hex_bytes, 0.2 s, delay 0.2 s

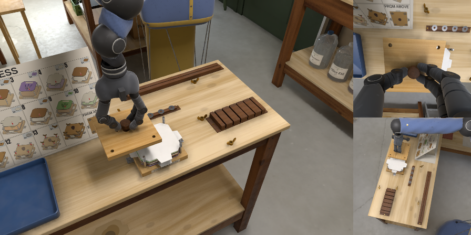R -153 600 589, -1 100 0, 90 1 44, 19, tips 0 -20 176, 15 22 177, -15 21 178. Base. Camera 1626, 0 70 71, 100 0 0

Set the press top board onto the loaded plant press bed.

7E09498C7800800800F8D800800800800800800800800800800800800
